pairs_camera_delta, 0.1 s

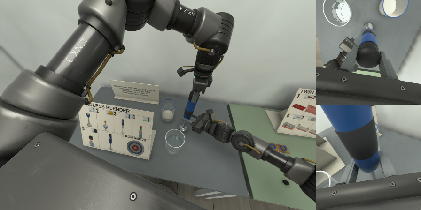R 168 67 694, -66 -29 69, 71 -54 45, 43. L 172 -42 558, 0 64 77, 24 -74 62, 44. Base. Head 22 50. Camera 726, 0 -64 -77

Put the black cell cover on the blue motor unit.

R: position x=+0 y=+0 z=+0 rotation rx=+0.0 ry=-0.1 rz=+0.0 grip=-9 | L: position x=+0 y=+1 z=+2 rotation rx=+0.0 ry=+19.2 rz=+23.0 grip=-10 | base forward=+0 left=+0 turn_left=+0.0 | head pan=-0.1 tilt=+0.0
